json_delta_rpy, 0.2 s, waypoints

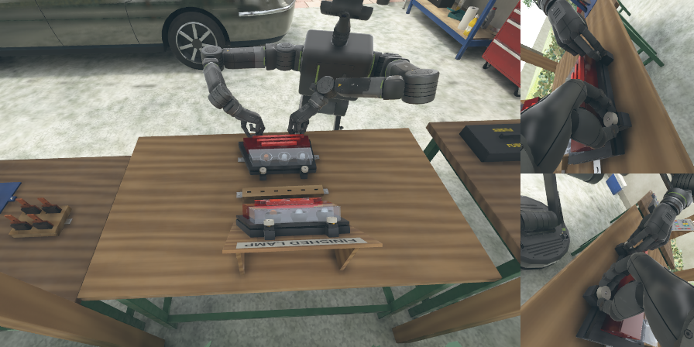R 412 -295 48, 19 15 -97, -43 90 5, 16, tips 13 31 124, 24 60 125, 6 63 125, -10 40 59, -21 40 53. L 366 -111 47, 24 6 -97, -43 90 -5, 16, tips 15 -30 124, 24 -61 125, 5 -60 125, -10 -40 60, -21 -39 55. Base. Camera 1200 -88 783, -62 -14 -77, -21 98 -1

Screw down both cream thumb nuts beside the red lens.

{"right": {"position": {"x": -0.7, "y": -1.3, "z": 0.7}, "rotation": {"roll": 0.3, "pitch": -0.6, "yaw": -14.0}, "grip": 0.00, "thumb": {"thumb_x": 7.0, "thumb_y": 36.0, "thumb_z": -17.0}, "index": {"index_x": -2.9, "index_y": -16.0, "index_z": -6.6}, "middle": {"middle_x": -0.5, "middle_y": -18.6, "middle_z": -9.1}, "ring": {"ring_x": -0.1, "ring_y": 0.5, "ring_z": -1.8}, "little": {"little_x": 0.0, "little_y": 0.5, "little_z": -2.0}}, "left": {"position": {"x": 1.3, "y": 0.9, "z": 0.0}, "rotation": {"roll": 0.0, "pitch": 0.1, "yaw": -14.0}, "grip": 0.01, "thumb": {"thumb_x": 2.0, "thumb_y": -27.1, "thumb_z": -10.0}, "index": {"index_x": -2.6, "index_y": 12.8, "index_z": -4.5}, "middle": {"middle_x": 0.6, "middle_y": 14.0, "middle_z": -6.5}, "ring": {"ring_x": -0.1, "ring_y": -0.1, "ring_z": -1.5}, "little": {"little_x": 0.1, "little_y": -0.5, "little_z": -1.7}}, "base": {"forward": 0.2, "left": 0.0, "turn_left": 0.0}}
